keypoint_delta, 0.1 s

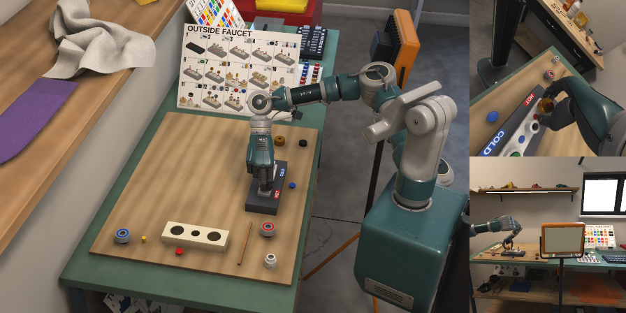R 87 1068 1293, 1 100 1, -2 1 -100, 37, tips 15 20 124, 24 72 126, 6 72 125, -10 43 56, -22 42 51. Base. Camera 1152, 0 60 80, 100 0 0

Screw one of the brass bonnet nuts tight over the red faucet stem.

R497499500474500492530499506t500501500i500500500m500500500r499500500l501499500 B500500500
